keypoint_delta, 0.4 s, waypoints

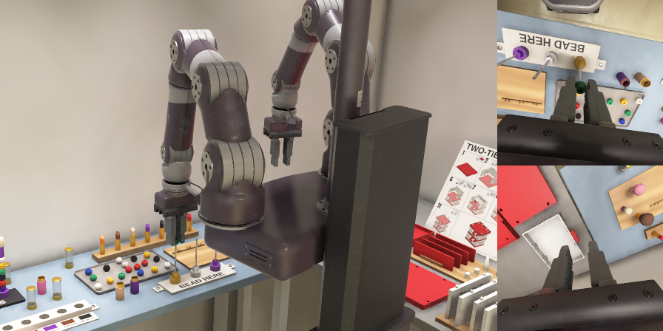R 122 661 1965, 0 100 -1, -93 0 -38, 26. L -140 775 1670, 0 100 0, -79 0 -62, 17. Base. Camera 902, 2 33 94, 100 -5 0

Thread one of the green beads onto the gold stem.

R500500500 L500551501504500504495500497 B500500500
